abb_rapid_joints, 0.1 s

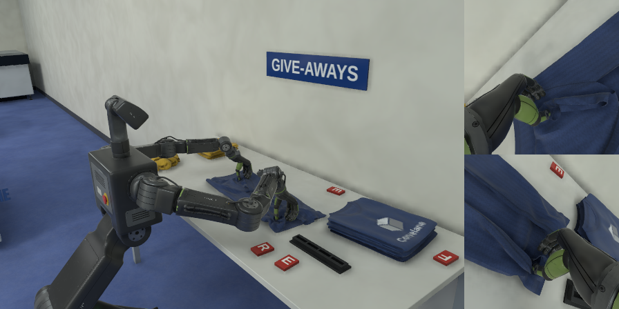R joints 72 43 -71 83 60 -77 43, 584 -248 31, -21 2 -98, 97 -7 -21, 30, tips 15 24 124, 21 70 126, 4 70 125, -13 71 122, -27 72 109. L joints 80 22 -80 46 68 -56 22, 710 197 31, -5 -1 -100, -99 9 5, 30, tips 15 -24 124, 21 -70 125, 4 -70 125, -13 -70 121, -28 -72 109. Torso joints 334. Base. Camera -373 -1313 828, 53 78 -34, 82 -57 -3
T_ROB_R: MoveAbsJ [72.4,42.9,-70.8,83.2,59.9,-76.6,42.9], vmax, fine, tool0;
T_ROB_R: g_MoveTo 30.5;
T_ROB_R: Set_thumb [15.3,24.2,124.2];
T_ROB_R: Set_index [21.1,69.7,125.5];
T_ROB_R: Set_middle [4.1,69.7,125.2];
T_ROB_R: Set_ring [-12.8,70.7,121.9];
T_ROB_R: Set_little [-27.3,72.3,109.4];
T_ROB_L: MoveAbsJ [80.4,22.2,-80.2,46.2,67.6,-55.5,22.3], vmax, fine, tool0;
T_ROB_L: g_MoveTo 30.5;
T_ROB_L: Set_thumb [14.6,-24.3,124.2];
T_ROB_L: Set_index [21.0,-69.9,125.1];
T_ROB_L: Set_middle [4.2,-69.7,125.3];
T_ROB_L: Set_ring [-13.0,-70.4,121.4];
T_ROB_L: Set_little [-27.8,-72.3,109.1];
Set_torso [334.0];
Set_base [0.0,0.0,0.0];

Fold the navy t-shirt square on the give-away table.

T_ROB_R: MoveAbsJ [72.4,42.4,-70.5,81.9,59.6,-75.6,42.3], vmax, fine, tool0;
T_ROB_R: g_MoveTo 37.5;
T_ROB_R: Set_thumb [15.3,20.3,124.2];
T_ROB_R: Set_index [21.1,73.7,125.5];
T_ROB_R: Set_middle [4.1,73.7,125.2];
T_ROB_R: Set_ring [-12.8,72.9,121.9];
T_ROB_R: Set_little [-27.3,76.3,109.4];
T_ROB_L: MoveAbsJ [80.2,21.3,-79.7,44.0,67.7,-54.1,21.0], vmax, fine, tool0;
T_ROB_L: g_MoveTo 37.5;
T_ROB_L: Set_thumb [14.6,-20.3,124.2];
T_ROB_L: Set_index [21.0,-73.9,125.1];
T_ROB_L: Set_middle [4.2,-73.7,125.3];
T_ROB_L: Set_ring [-13.0,-74.4,121.4];
T_ROB_L: Set_little [-27.8,-76.3,109.1];
Set_base [0.0,-0.1,0.0];
